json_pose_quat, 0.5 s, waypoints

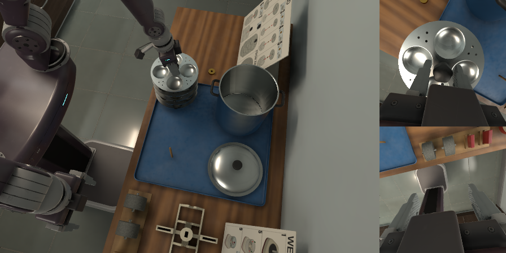R 333 -196 341, 0 0 -100, 0 -100 0, 94. L 415 337 205, 20 8 -98, 39 -92 0, 44. Base. Camera 606 -194 971, -10 37 -92, 97 24 0
{"right": {"position": [0.333, -0.196, 0.341], "rotation": [0.000, 1.000, 0.000, -0.001], "gripper": 0.094}, "left": {"position": [0.415, 0.337, 0.205], "rotation": [0.022, -0.975, -0.196, -0.105], "gripper": 0.044}, "base": [0.000, 0.000, 0.000]}

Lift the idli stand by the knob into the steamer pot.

{"left": {"position": [0.418, 0.338, 0.207], "rotation": [0.072, -0.913, -0.184, -0.358]}}
